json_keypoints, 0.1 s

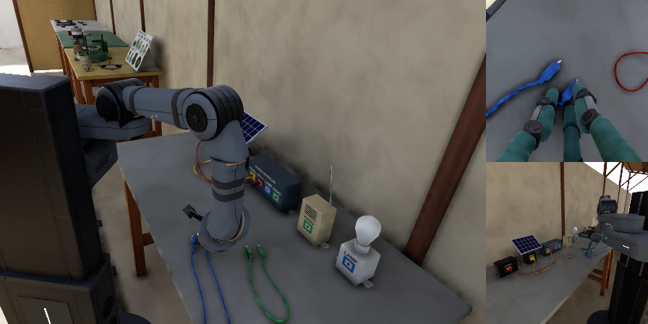R 79 -365 22, 60 25 -76, 70 28 65, 24. Base. Camera -638 -494 690, 87 6 -48, 10 -99 7
{"arm": {"points": [6.5, -395.1, 112.9, 63.2, -371.1, 7.6, 94.2, -358.7, 36.4]}, "base": [0.0, 0.0, 0.000]}

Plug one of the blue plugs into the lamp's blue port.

{"arm": {"points": [7.6, -395.0, 110.0, 64.2, -371.2, 4.6, 95.3, -358.7, 33.4]}, "base": [0.1, 0.1, 0.000]}
